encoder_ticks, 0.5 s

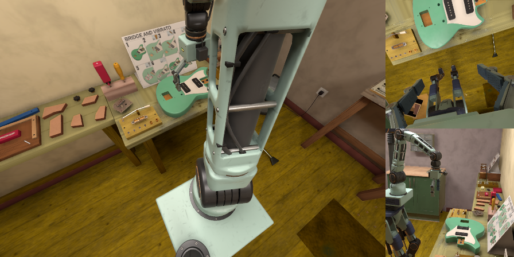R joints 23 7 2 111 0 62 -21, 407 -147 256, 0 0 -100, 0 -100 0, 138. Torso joints 416. Base. Camera -18 101 668, 48 -27 -83, -49 -87 0
2307,2132,2066,3310,2045,2750,1808,138,416,0,0,2048

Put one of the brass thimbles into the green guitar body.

2305,2135,2068,3307,2044,2751,1813,138,416,20,12,2050
